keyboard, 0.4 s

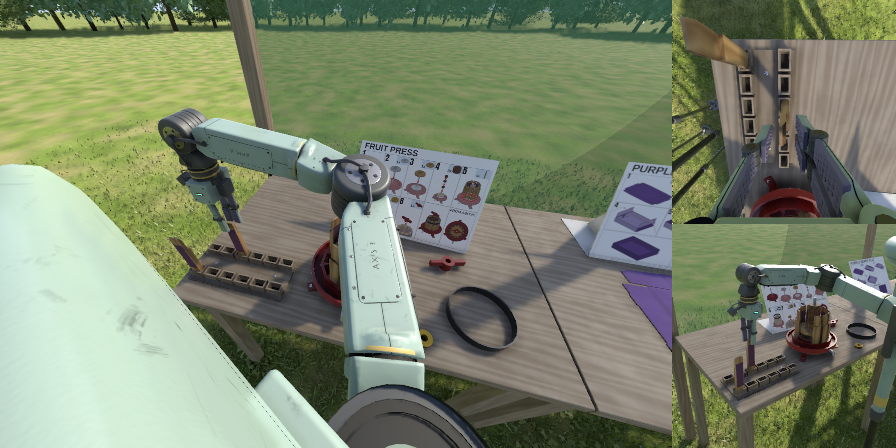R -295 422 448, 0 100 0, 24 0 97, 29. Base. Camera 1352, 0 69 72, 100 0 0

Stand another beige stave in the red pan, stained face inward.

> a1 f19 x1
